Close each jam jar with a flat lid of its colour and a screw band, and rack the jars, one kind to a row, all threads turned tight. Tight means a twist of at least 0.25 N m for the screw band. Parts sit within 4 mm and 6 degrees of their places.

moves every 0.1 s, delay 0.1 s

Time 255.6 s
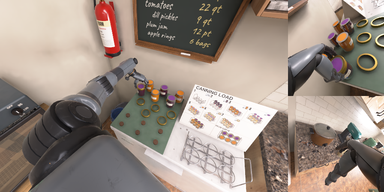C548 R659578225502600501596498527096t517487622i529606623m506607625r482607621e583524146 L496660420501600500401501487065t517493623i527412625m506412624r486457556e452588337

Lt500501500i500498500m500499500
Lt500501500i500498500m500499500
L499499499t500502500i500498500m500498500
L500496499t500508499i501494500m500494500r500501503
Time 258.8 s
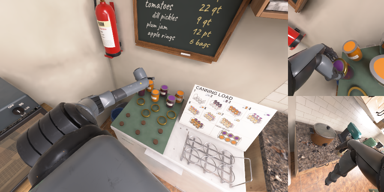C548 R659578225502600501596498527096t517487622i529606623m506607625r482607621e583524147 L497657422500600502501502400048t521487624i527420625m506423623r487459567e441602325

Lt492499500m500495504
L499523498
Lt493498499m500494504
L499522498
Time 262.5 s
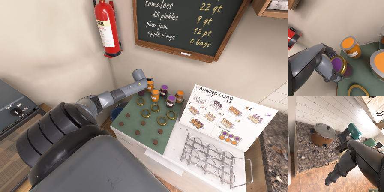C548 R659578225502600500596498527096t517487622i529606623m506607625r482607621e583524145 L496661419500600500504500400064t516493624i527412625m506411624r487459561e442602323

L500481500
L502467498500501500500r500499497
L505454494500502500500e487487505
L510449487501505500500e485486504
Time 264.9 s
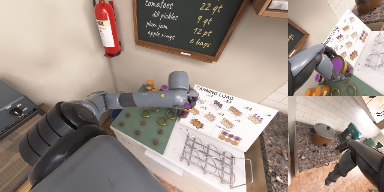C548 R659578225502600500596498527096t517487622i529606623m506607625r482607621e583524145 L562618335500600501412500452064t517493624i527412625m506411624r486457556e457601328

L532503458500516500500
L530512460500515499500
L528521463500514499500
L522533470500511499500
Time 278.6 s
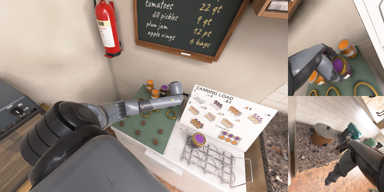C548 R659578225502600501596498527096t517487622i529606623m506607625r482607621e583524146 L556659388500600501465501406064t516494623i527413625m506413624r486457556e467608323

L498509499498539501500
L498510500499539501500e481481517
L498510500498539500500
L497510500498538500500
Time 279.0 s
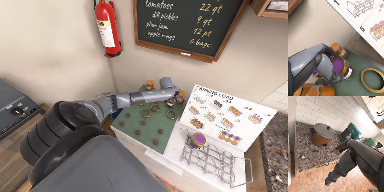C548 R659578225502600501596498527096t517487622i529606623m506607625r482607621e583524146 L556659388500600501419501441064t516494623i527413625m506413624r486457556e459600331

L497510500498538501500
L497510501498538502500
L497510501498538502500
L497510500498539501500
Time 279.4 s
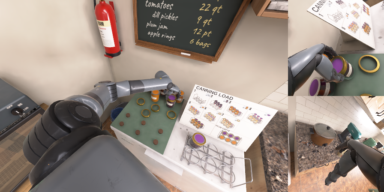C548 R659578225502600501596497527096t517487622i529606623m506607625r482607621e583524146 L556659388500600501400500494064t517494623i527413625m506413624r486457556e463590337

L497510500498537501500
L498509500499534501500
L498509499499521502500
L498509499499508502500
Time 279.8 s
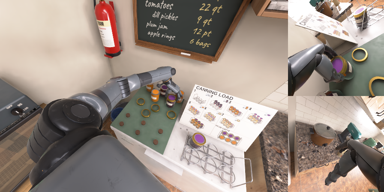C548 R659578225502600501596497527096t517487622i529606623m506607625r482607621e583524146 L556659388501600501408501538064t517494623i527413625m506413624r486457556e477587338

hold
hold
L498502499
L498496499499498501500
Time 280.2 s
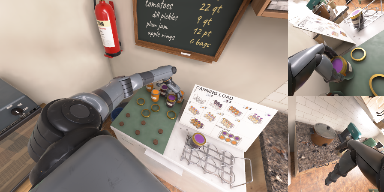C548 R659578225502600501596498527096t517487622i529606623m506607625r482607621e583524146 L555659388501600501408500540064t517494623i527413625m506413624r486457556e477587338

L499495500500488501500
L500494501501476501500
L499495499501466500500
L500496498501460499500
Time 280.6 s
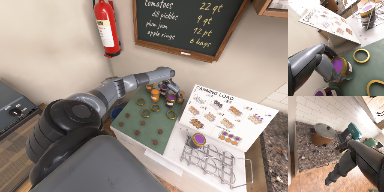C548 R659577225502600500596498527096t517487622i529606623m506607625r482607621e583524145 L555658388499600501400499508064t517494623i527413625m506413624r486457556e464589337

L501497497500459499500
L503497498500460499500
L503498499501460499500
L503498499502459499500
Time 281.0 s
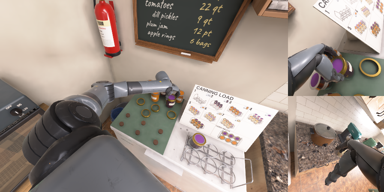C548 R659577225502600500596498527096t517487622i529606623m506607625r482607621e583524145 L555658387499600499414499449064t517494623i527413625m506413624r486457556e456594333

L502497499502458499500
L501497499502458500500
L501497500501458500500
L502497501501458500500
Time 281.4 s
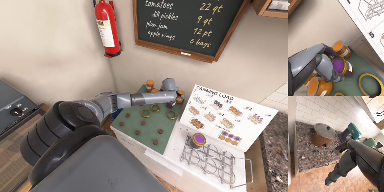C548 R659577225502600500596498527096t517487622i529606623m506607625r482607621e583524145 L555658387501600499460500408064t517494623i527413625m506413624r486457556e463604326

L502499501501459501500
L501500501501463501500
L500505500501476501500
L500508499501492501500
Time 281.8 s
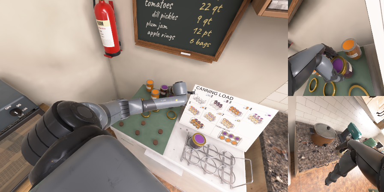C548 R659578225502600500596498527096t517487622i529606623m506607625r482607621e582524145 L556659387501600500510500401064t517494623i527413625m506413624r486457556e475607322

L498508499500509501500e492499503
L497509499499523501500e478498506
L497509499499534501500e470496508
L497510499499540501500e467493510
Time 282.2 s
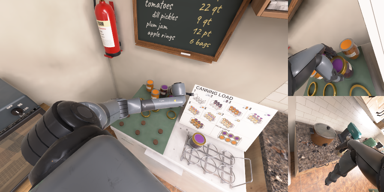C548 R659578225502600501596498527096t517487622i529606623m506607625r482607621e583524146 L556659388501600501481501402064t517494623i527413625m506413624r486457556e469606325

L497510500498542501500
L496510500498542501500
L496510500499542501500
L496510500499542501500
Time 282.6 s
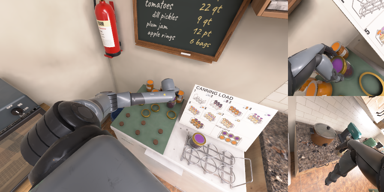C548 R659578225502600501596498527096t517487622i529606623m506607625r482607621e583524146 L556659388501600502422502438064t517494623i527413625m506413624r486457556e458599331

L496510501498541501500
L495511501498539502500
L495511502498539502500
L496510502498539502500
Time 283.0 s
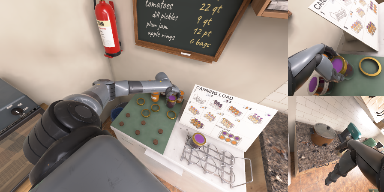C548 R659578225502600501596497527096t517487622i529606623m506607625r482607621e583524146 L556659388501600501401501485064t517494623i527413625m506413624r486457556e461588338

L496510501499538502500
L496510502499538502500
L497510501498531502500
hold
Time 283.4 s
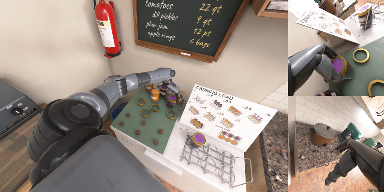C548 R659577225502600501596497527096t517487622i529606623m506607625r482607621e583524146 L556660388501600501407501536064t518494623i527413625m506413624r486457556e476586339

L497509500499504502500
hold
hold
L497502500
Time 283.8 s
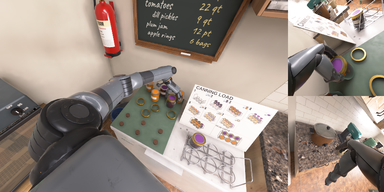C548 R659578225502600501596498527096t517487622i529606623m506607625r482607621e583524146 L556659388501600500408501539064t517494623i527413624m506413624r486457556e478586339

L497496500500499501500
L498495501500488501500
L499494501501476501500
L499495498501467500500
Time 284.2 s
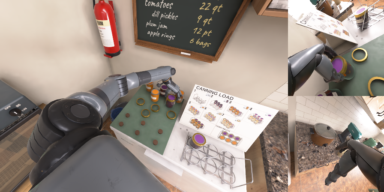C549 R659578225502600500596498527096t517487622i529606623m506607625r482607621e582524144 L554658387499600500402499522064t517494623i527413625m506412624r486457556e468586338

L500496497501462500500
L502498497500461499500e474518488
L503498498501459499500e483529481
L502498500501458499500
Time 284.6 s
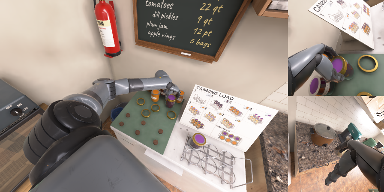C548 R659577225502600500596498527096t517487622i529606623m506607625r482607621e583524145 L555658387499600499407498463064t517494623i527413625m506412624r486457556e457593334

L502496500502458499500
L502497499502458500500
L501497499502458500500
L501497500501458500500
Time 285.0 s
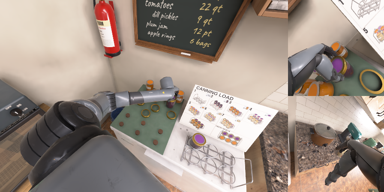C548 R659578225502600500596498527096t517487622i529606623m506607625r482607621e583524145 L555658387500600500453500411064t517494623i527413625m506412624r486457556e460603327

L501498501501458500500
L501499501501459501500
L501501500501463501500
L501505499501476501500
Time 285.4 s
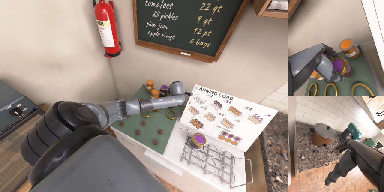C548 R659578225502600500596498527096t517487622i529606623m506607625r482607621e582524145 L555659387501600500504500400064t517494623i527413625m506412624r486457556e474608321

L500509499501493501500
L498509499500510501500e491499503
L497509499499523501500e477498507
L497510500499533501500
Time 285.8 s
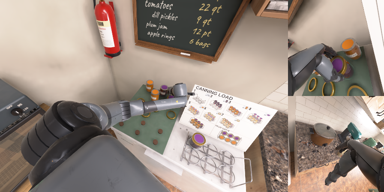C548 R659578225502600501596498527096t517487622i529606623m506607625r482607621e583524146 L556660388501600501495501400064t517493623i527413625m506412624r486457556e472608323

L497510500498539501500
L496510500498542501500
L496510500499542501500
L496510500499542501500
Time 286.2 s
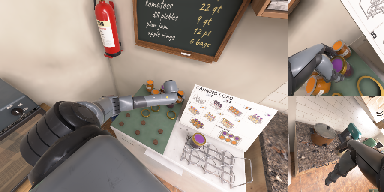C548 R659578225502600501596498527096t517487622i529606623m506607625r482607621e583524146 L556660388501600502439502421064t517493623i527413625m506412624r486457556e460603328

L496510501498542501500
L496511501498541502500
L496511501498540502500
L495511502498538502500
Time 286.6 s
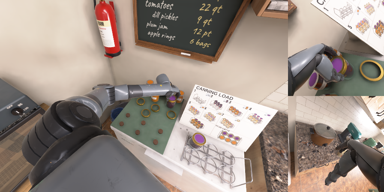C548 R659578225502600501596497527096t517487622i529606623m506607625r482607621e583524146 L556660388500600501404501471064t517494623i527413625m506413624r486457556e459592336

L495511502498538502500
L496511502498539502500
L496510502498539502500
L497510501499530501500
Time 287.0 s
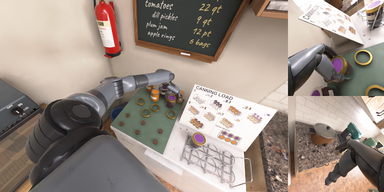C548 R659578225502600501596497527096t517487622i529606623m506607625r482607621e583524146 L556660388501600501404501527064t518493623i527413624m506413624r486457556e473587339

L497510500499515501500
hold
hold
L497503500
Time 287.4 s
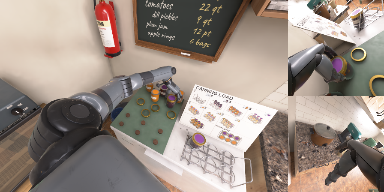C548 R659578225502600501596498527096t517487622i529606623m506607625r482607621e583524146 L556660388501600501408501539064t517493623i527413624m506413624r486457556e478586339

L497496501500499502500
L498495501500488501500
L499495500500476501500
L499496498501467500500
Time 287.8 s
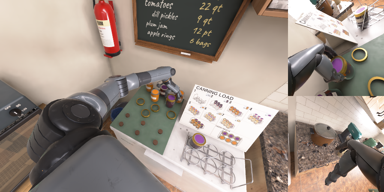C549 R659578225502600500596498527096t517487622i529606623m506607625r482607621e582524144 L554659387499600500402499521064t517493623i527413625m506412624r486457556e468587338

L500497497501461500500
L502497496500459499500e473520487
L503497498501459499500e483530480
L503498500501458499500
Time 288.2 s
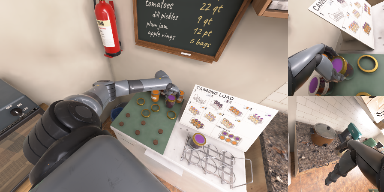C548 R659577225502600500596498527096t517487622i529606623m506607625r482607621e583524145 L555659387499600499407498462064t517493623i527413625m506412624r486457556e457594333

L503497500502458499500
L501498499502457500500
L501497499501457500500
L501497500501458500500
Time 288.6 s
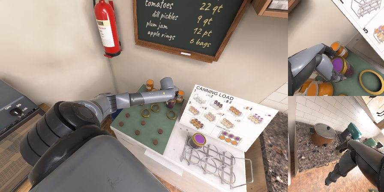C548 R659577225502600500596498527096t517487622i529606623m506607625r482607621e583524145 L555658387500600499448499414064t517493623i527413625m506412624r486457556e461605325

L501498501502458501500
L501499501501460501500
L501501500501464501500
L500506499501478501500
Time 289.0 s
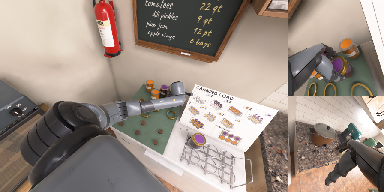C548 R659578225502600500596498527096t517487622i529606623m506607625r482607621e582524145 L555659387501600500505500400064t517493623i527413625m506412624r486457556e475609320

L500509499501494501500
L498509499500511501500t504465494e490499503
L497510499499525501500e476498507
L497510500498535501500
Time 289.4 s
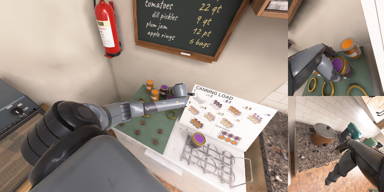C548 R659578225502600501596498527096t517487622i529606623m506607625r482607621e583524146 L556660388501600502493502400064t518493623i527413625m506412624r486457556e473609322

L497510500498540501500
L497510500498542501500
L497511500498543501500
L497511500499544501500
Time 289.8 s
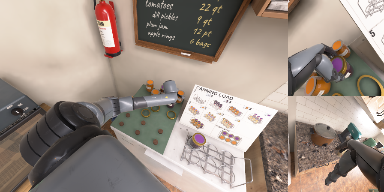C548 R659578225502600501596498527096t517487622i529606623m506607625r482607621e583524146 L556660388501600501436501423064t518493623i527413625m506413624r486457556e460604327

L496511500499543501500
L496511501498541502500
L496511502498540502500
L495511502498539502500
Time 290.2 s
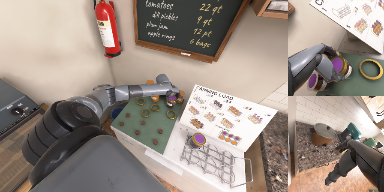C548 R659578225502600501596497527096t517487622i529606623m506607625r482607621e583524146 L556660388501600502403501474064t519493623i527413624m506413624r486457556e460593336

L496511501498538502500
L497510501498526501500t500466494
L497510500498511501500
L497510500
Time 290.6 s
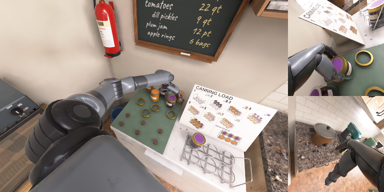C548 R659578225502600501596498527096t517487622i529606623m506607625r482607621e583524146 L556660388501600501401501511064t519493623i527412624m506413624r486457556e467589338

hold
Lt500470496i499515500m500515498
L497506500t500488500i500506501m500506500
L497500500t500501500i500499500m500500501
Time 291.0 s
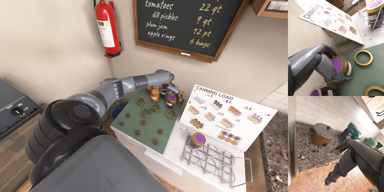C548 R659578225502600501596498527096t517487622i529606623m506607625r482607621e583524146 L556660388501600501401501511065t519493623i527412625m506412624r486457556e467589338

L497499500m500499500
L498500500500501501500t500502500i500499500m500499500
L499499500t500502500i500498500m500499500
Lt500504500i500496500m500497500
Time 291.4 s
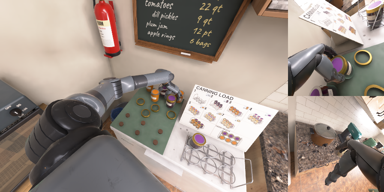C548 R659578225502600500596498527096t517487622i529606623m506607625r482607621e583524145 L555660387500600500401500512070t519496623i528409625m506409624r486457556e466589337

L500497500t499507500i501493500m500493500r500501505
L500493500t499505500i500495500m500493500r500503506
L501490500t499502500i500499500m500497500r500502508
L503490499500499500500t499497500i500502500m500502500r500501507
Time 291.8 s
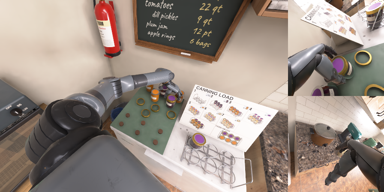C548 R659578225502600500596498527096t517487622i529606623m506607625r482607621e583524145 L555657387500600500401500512082t518502623i528403625m506402625r487460562e465588338

L503493499500486500500t499491500i499508500m500509500
L501498499500470500500t499487500i499512500m500512500r500500502
L500500499500462500500t500487500i499512500m500512500e478515490
L501499499501459499500t500498500i500501500m500501500
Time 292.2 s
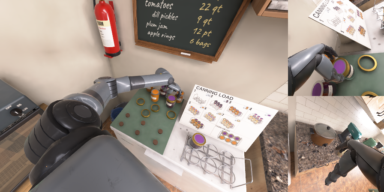C548 R659578225502600500596498527096t517487622i529606623m506607625r482607621e583524145 L556655387499600500403499475059t517490623i527415625m506414625r487460567e458590336

L502500499501458499500t501490500i500504500m500505500r500500499
L502500499501458500500t500499500r500500501
L502500499501458500500t500498500r500500501
L501501499502458500500t500496500i500503500m500503500r500499500
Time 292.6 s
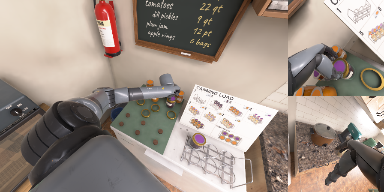C548 R659578225502600500596498527096t517487622i529606623m506607625r482607621e583524145 L556655387500600499436499423051t517486624i527418625m506419625r487460567e459600330

L500501500502457500500t501484498i499507500m500507499r500500497
L500500500501458500500t499500500i500501500m500501500r500500499
L501503500501470501500t499505500
L501508500500487501500i500498500r500500502
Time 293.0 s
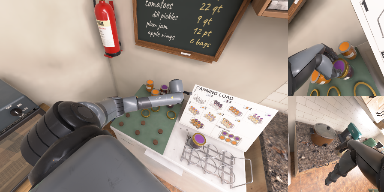C548 R659578225502600500596498527096t517487622i529606623m506607625r482607621e583524145 L556656387501600500488500401044t517481623i526421625m506421624r487460566e470606324

L499511500500497501500r500500501
L499513499
L499517499
L498520499t501501500
